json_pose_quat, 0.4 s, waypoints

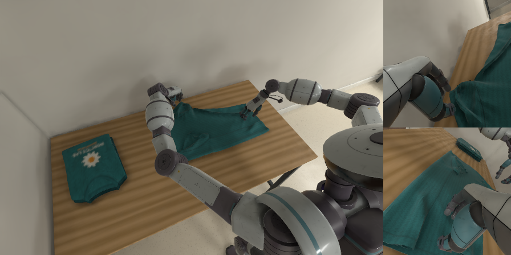R 725 -235 41, 0 -1 -100, 2 100 -1, 54, tips 21 21 153, 30 96 155, 6 96 154. L 980 199 103, 10 -13 -99, -57 81 -16, 30, tips 21 -33 153, 30 -83 154, 6 -84 154. Base. Camera 99 501 1080, 53 -26 -81, -40 -92 3
{"right": {"position": [0.725, -0.235, 0.041], "rotation": [0.002, 0.012, 1.000, -0.005], "gripper": 0.054, "thumb": [0.021, 0.021, 0.153], "index": [0.030, 0.096, 0.155], "middle": [0.006, 0.096, 0.154]}, "left": {"position": [0.980, 0.199, 0.103], "rotation": [0.027, -0.300, 0.950, -0.078], "gripper": 0.030, "thumb": [0.021, -0.033, 0.153], "index": [0.030, -0.083, 0.154], "middle": [0.006, -0.084, 0.154]}, "base": [0.000, 0.000, 0.000]}

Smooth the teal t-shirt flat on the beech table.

{"right": {"position": [0.742, -0.240, 0.072], "rotation": [0.001, 0.012, 1.000, -0.004], "gripper": 0.029, "thumb": [0.022, 0.033, 0.151], "index": [0.030, 0.084, 0.154], "middle": [0.006, 0.087, 0.154]}, "left": {"position": [1.002, 0.181, 0.091], "rotation": [0.018, -0.294, 0.954, -0.058], "gripper": 0.027, "thumb": [0.022, -0.034, 0.153], "index": [0.030, -0.082, 0.155], "middle": [0.006, -0.082, 0.155]}}
